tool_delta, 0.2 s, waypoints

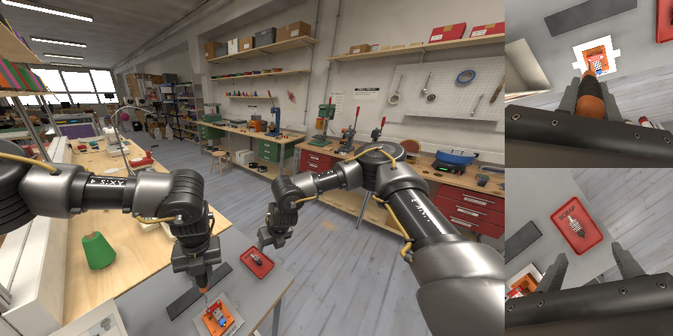R 66 525 461, -11 95 29, 93 0 36, 70. L -135 458 295, 0 100 0, 97 0 24, 29. Base. Camera 672, 0 40 91, 100 0 0

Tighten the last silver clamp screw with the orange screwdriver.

R500500500 L500502500500500441471
